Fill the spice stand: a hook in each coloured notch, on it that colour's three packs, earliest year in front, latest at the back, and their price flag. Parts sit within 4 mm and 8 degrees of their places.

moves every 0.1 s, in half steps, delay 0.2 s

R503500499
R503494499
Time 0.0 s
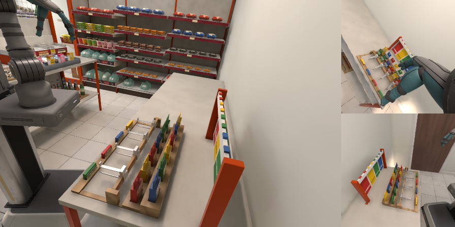C529 R411522393500600500600500507080t513490603i518589604m503590605e334502440

R503480499e500482500
R503464499e500464500
R503454499e499450502
R503456499e499452502
R503470499e499466502
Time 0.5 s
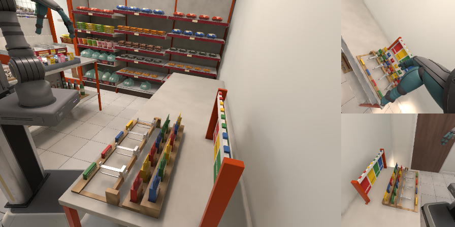C529 R411518393500600500600500507080t513490603i518589604m503590605e334498440

hold
hold
hold
hold
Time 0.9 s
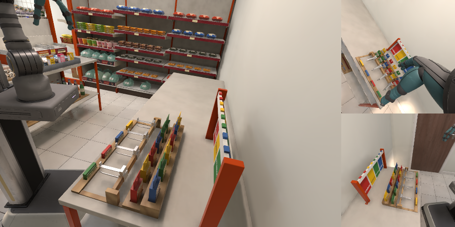C529 R411514393500600500600500507080t513490603i518589604m503590605e334494441

hold
Ri499500500m500489500
Ri497500500m500467492
Ri496500500m501452473
Ri496500500m502460461
Rm502479466
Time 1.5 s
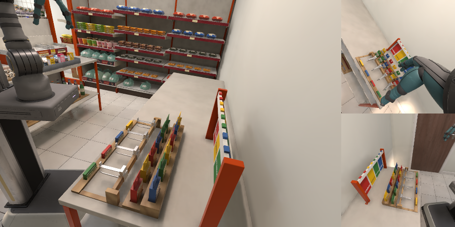C529 R411513393500600500600500507076t513490603i516589604m503567602e334494441

Rm501494481
hold
hold
Rm500500499
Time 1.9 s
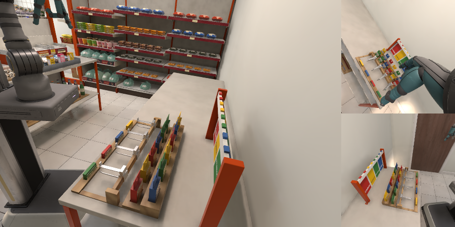C529 R411513393500600500600500507060t513490603i513588604m505537564e334494441

R509504504503500499500
R523512512508498497500
R545526523518496494500
R565540536527494492500
R585556550538494487500
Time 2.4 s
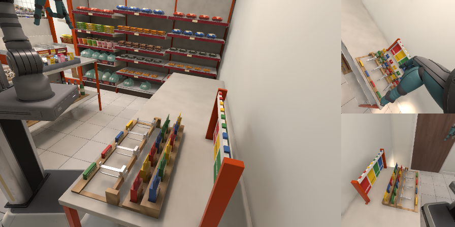C529 R412514394501600502600499508060t513489603i513588604m505537562e335494440

R601570566549498486500
R610584578560504486500e542492478
R617598590569512490500
R615612593577522493500
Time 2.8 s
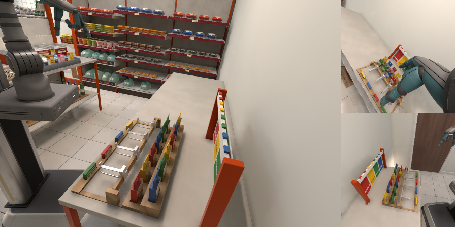C529 R425523402507597522599490509060t513489603i513588604m505537562e339493436

R610630595584534500500
R596652592588548513500
R575678585590564529500
R548706583585576546500
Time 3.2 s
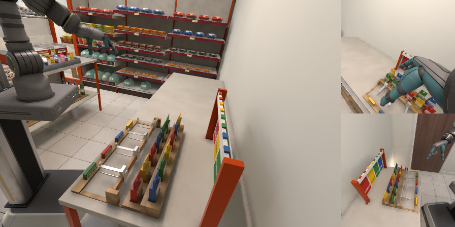C529 R444539417516580557599486493060t513489603i513588604m505537562e348492431

R517728594577584564500
R492728640562580580500
R474694704545564586500e573514506
R450646756528546585500e559514525
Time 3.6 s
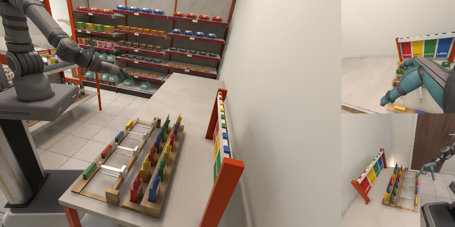C529 R453569432528553580588519457060t513489603i513588604m505537562e361493427

R427606755507534577500e545512532
R420576692485530563500e537510531
R438558598460528549500e532510522
R465540511442528535500e530512510
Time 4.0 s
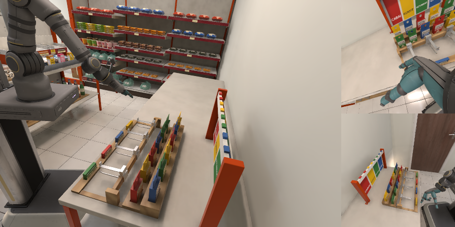C529 R447592468527552581557559443060t513489603i513588604m505537562e369495431

R485524453432528528500e530512501
R496506425431528521500e528512496
R500490416434526518500e526510495
R497478419437526515500e524510495
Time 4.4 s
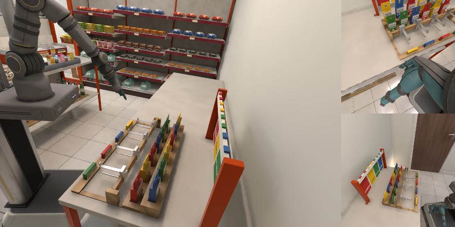C529 R441600472525577559535549421060t513489603i513588604m505537562e373497432

R495470424444524516500e523510497
R493466434449522513500e521510496
R491464442456520512500e519508497
R491466453462518508500e516508498
